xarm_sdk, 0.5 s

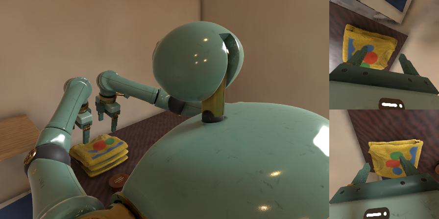R 671 -69 155, 32 3 -95, -94 -10 -33, 84. L 672 57 154, 35 6 -93, 92 13 36, 90. Base. Camera -72 265 487, 69 -64 -35, -70 -72 -6
right.set_servo_cartesian([671.0, -68.9, 155.2, -161.0, -0.2, -84.0])
right.set_gripper_position(646)
left.set_servo_cartesian([671.9, 57.5, 154.2, 158.9, -0.8, 98.1])
left.set_gripper_position(697)
base.move(0.0, 0.0, 0.0)

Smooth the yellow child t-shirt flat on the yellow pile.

right.set_servo_cartesian([644.7, -74.3, 115.1, -173.4, -0.1, -84.0])
right.set_gripper_position(136)
left.set_servo_cartesian([639.5, 64.0, 115.7, 171.8, -4.8, 98.1])
left.set_gripper_position(130)
base.move(0.1, 0.0, 0.0)
